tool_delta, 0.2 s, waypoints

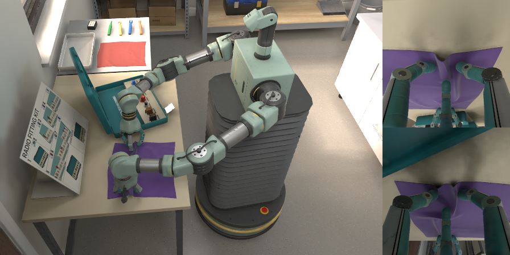R -249 1240 1039, 1 97 -26, 89 -12 -44, 38, tips 0 -25 147, 25 17 146, -22 13 147. L -238 1240 818, -2 97 26, -84 12 -52, 40, tips 0 28 147, 25 -16 146, -22 -13 147. Base. Camera 1259, 1 73 68, 100 -2 0

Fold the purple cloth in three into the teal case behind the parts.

R503498505500500500491t500505500i497496500m505497500 L504501505501500500491t500495500i497503500m505503500 B500500500
